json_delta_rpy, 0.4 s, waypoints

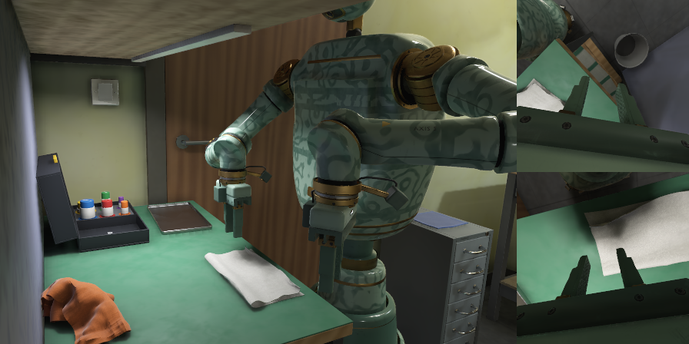R 333 -86 67, 0 5 -100, 4 100 5, 40. L 378 331 131, 0 0 -100, 80 59 0, 40. Base. Camera 764 761 404, -50 -85 -19, -86 50 3

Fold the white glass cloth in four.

{"right": {"position": {"x": 3.8, "y": 6.4, "z": -56.5}, "rotation": {"roll": 0.0, "pitch": 0.0, "yaw": -2.5}}, "left": {"position": {"x": 0.1, "y": 0.2, "z": 0.2}}, "base": {"forward": 0.0, "left": 0.1, "turn_left": 0.0}}
